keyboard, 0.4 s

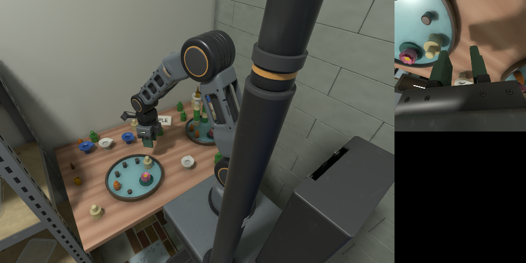R -169 602 642, -1 100 0, 17 0 99, 32. Base. Camera 704, 2 65 76, 100 -4 0

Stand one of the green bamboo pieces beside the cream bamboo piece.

> d7 f10 w93 q5
